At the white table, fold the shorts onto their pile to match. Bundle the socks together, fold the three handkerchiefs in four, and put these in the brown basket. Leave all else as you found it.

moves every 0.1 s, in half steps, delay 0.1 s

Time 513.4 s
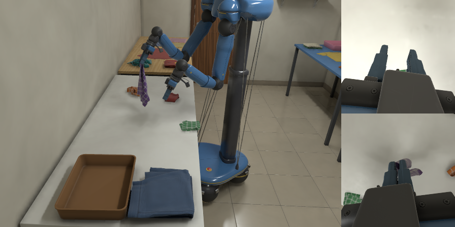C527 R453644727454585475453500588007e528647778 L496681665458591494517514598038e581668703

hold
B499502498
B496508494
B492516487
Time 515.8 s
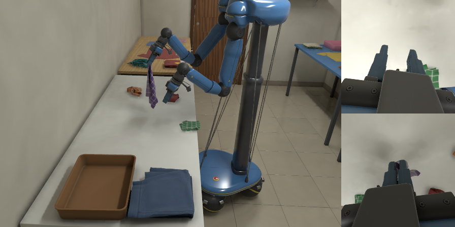C527 R467644723450585484470500595007e550647759 L497681655458591502535514593038e588668675

hold
hold
hold
hold
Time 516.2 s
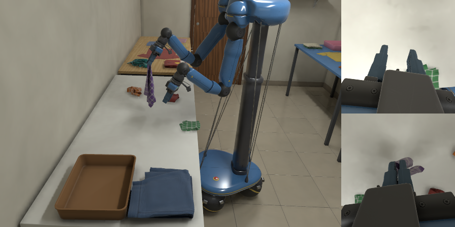C527 R467644723450585484470500595007e550647759 L497681654458591502535514593038e588668675

hold
hold
hold
hold
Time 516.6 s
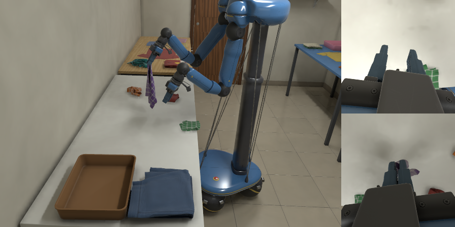C527 R467644723450585484470500595007e550647759 L497681655458591502535514593038e588668675

hold
hold
hold
hold
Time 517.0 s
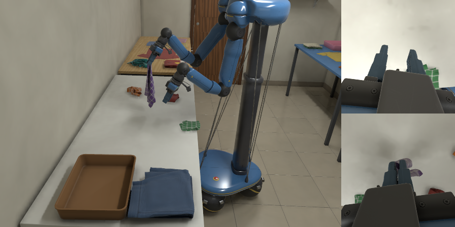C527 R467644723450585484470500595007e550647759 L497681654458591502535514593038e588668675

hold
hold
hold
hold
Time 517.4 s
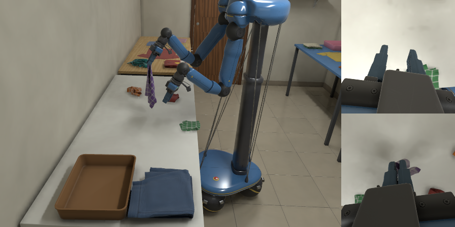C527 R467644723450585484470500595007e550647759 L497681655458591502535514593038e588668675

hold
hold
hold
hold
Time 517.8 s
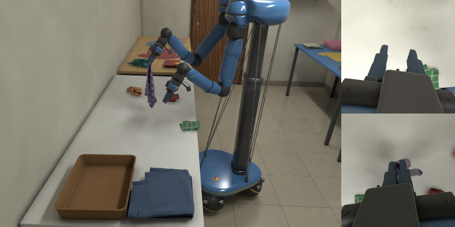C527 R467644723450585484470500595007e550647759 L497681655458591502535514593038e588668675

hold
hold
hold
hold
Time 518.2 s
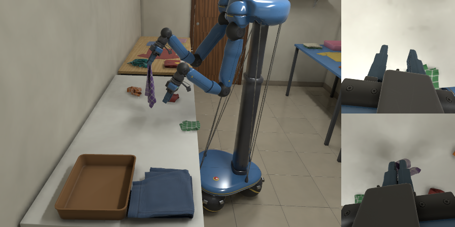C527 R467644723450585484470500595007e550647759 L497681655458591502535514593038e588668675

hold
hold
hold
hold
